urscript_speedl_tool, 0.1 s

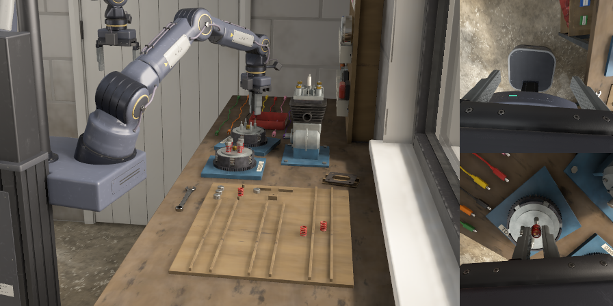R 87 541 2111, 0 100 0, 58 0 -81, 16. L -347 377 1996, 0 100 0, 94 0 -33, 110. Base. Camera 668, 0 31 95, 100 0 0

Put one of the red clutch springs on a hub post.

speedl(in_tool([0.000, 0.000, 0.020, 0.00, 0.00, 0.00]), a=5) # right
rq_move(226) # right
speedl(in_tool([0.000, 0.000, 0.000, 0.00, 0.00, 0.00]), a=5) # left
rq_move(0) # left
set_base([0.000, 0.000, 0.00])
